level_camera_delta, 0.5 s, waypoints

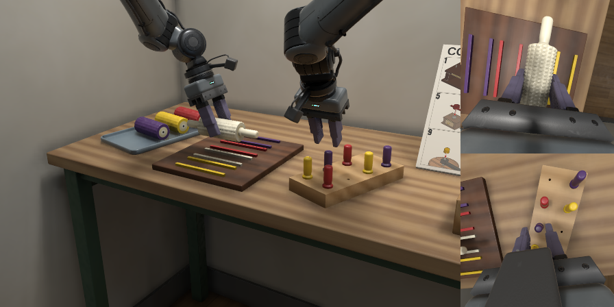R 195 349 1010, 22 90 36, 83 2 -55, 31. L -35 366 1150, 33 92 -21, -56 1 -83, 46. Base. Camera 459, -1 35 94, 100 3 0

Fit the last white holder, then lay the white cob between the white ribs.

R500504500500500499500 L500499500500500500490 B500500500
